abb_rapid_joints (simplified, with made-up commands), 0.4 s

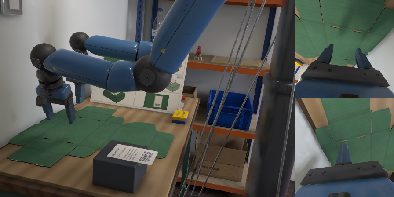R joints -13 27 69 0 -96 -73, 586 -97 89, 0 0 -100, -100 7 0, 0. L joints -5 20 78 22 -95 -83, 557 93 88, 0 -37 -93, 100 0 0, 69. Torso joints 754. Base. Camera 85 901 437, 21 -93 -28, -97 -24 7
T_ROB_R: MoveAbsJ [-13.1,27.5,69.0,0.1,-96.4,-72.9], v10, fine, tool0;
T_ROB_R: g_MoveTo 0.0;
T_ROB_L: MoveAbsJ [-4.7,20.0,77.6,22.0,-95.1,-82.9], v10, fine, tool0;
T_ROB_L: g_MoveTo 69.0;
Set_torso [754.2];
Set_base [0.0,0.0,0.0];

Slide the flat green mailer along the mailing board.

T_ROB_R: MoveAbsJ [-13.1,27.4,69.1,0.1,-96.4,-73.0], v10, fine, tool0;
T_ROB_L: MoveAbsJ [-2.5,19.6,69.7,21.9,-88.2,-88.0], v150, fine, tool0;
Set_base [-0.2,-0.1,0.0];
